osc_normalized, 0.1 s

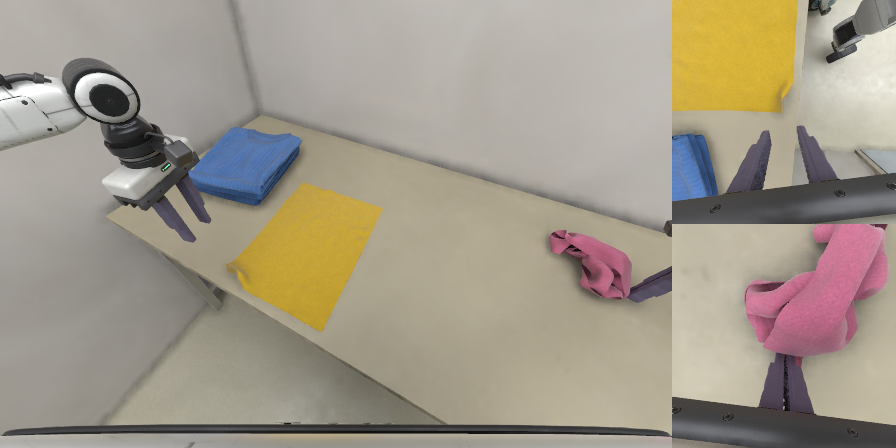R 394 -710 814, 0 0 -100, 75 -66 0, 3. L 463 284 982, 0 0 -100, -96 28 0, 40. Base. Head 0 50. Camera 146 1 1367, 64 0 -77, 0 -100 0

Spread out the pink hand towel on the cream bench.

[0.000, 0.000, 0.000, 0.000, 0.000, 0.000, 0.92, 0.000, 0.000, 0.000, 0.000, 0.000, 0.000, 0.38, 0.000, 0.000, 0.000, 0.000, 0.000]
